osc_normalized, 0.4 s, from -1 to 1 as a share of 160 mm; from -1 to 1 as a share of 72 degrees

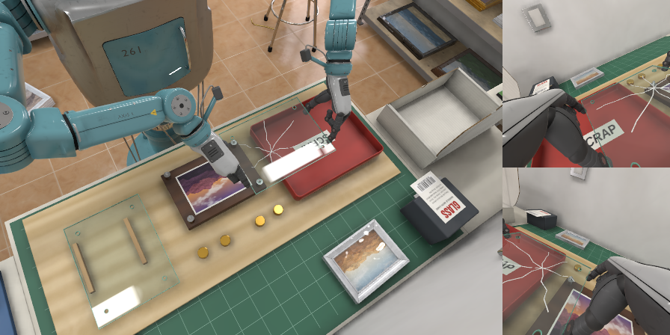R 484 50 82, 0 36 -93, 100 0 0, 61, tips 17 -7 123, 16 96 126, 6 43 75. L 482 303 82, 0 -36 -93, -100 -2 0, 62, tips 17 8 123, 16 -96 126, 6 -44 74. Base. Camera 770 -130 768, -35 28 -89, 51 86 6

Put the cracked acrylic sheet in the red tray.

[0.041, 0.468, -0.033, -0.034, 0.005, 0.001, -0.27, 0.000, 0.000, 0.000, -0.001, -0.010, 0.006, 0.000, 0.000, 0.000, 0.042, 0.464, -0.034, 0.035, 0.000, -0.001, -0.27, 0.000, 0.000, 0.000, 0.000, 0.000, 0.000, 0.000, 0.000, 0.000, 0.000, 0.000, 0.000]
